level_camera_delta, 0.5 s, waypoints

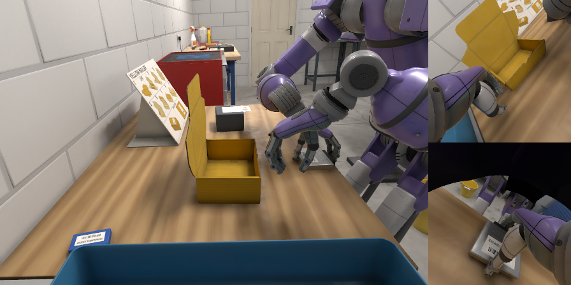R 295 396 785, 1 100 0, 100 -1 2, 94, tips 15 -11 123, 21 97 126, 4 98 125, -12 98 122. L 153 284 525, 1 100 0, 92 -1 -40, 26, tips 15 -26 124, 21 -67 125, 4 -67 125, -13 -67 122. Base. Camera 1210, -2 39 92, 100 4 0

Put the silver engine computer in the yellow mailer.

R489409497500500500485t499529504i500484502m500488500r500495501 L500500500t500500500i500501500m500500500r500500500 B500500500
